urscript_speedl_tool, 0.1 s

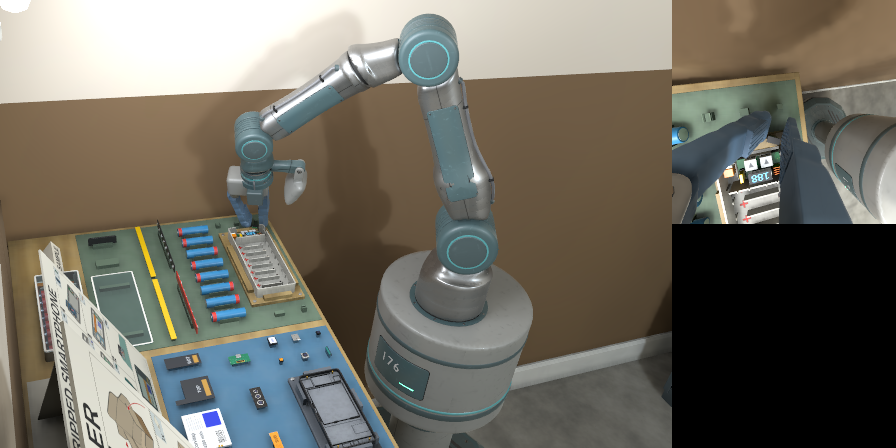R -51 935 1386, 10 96 25, 100 -9 -4, 18. Base. Camera 958, 7 55 83, 99 -13 0

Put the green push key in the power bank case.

speedl(in_tool([0.000, -0.006, 0.000, -0.03, -0.01, 0.00]), a=5)
rq_move(218)
set_base([0.000, 0.000, 0.00])
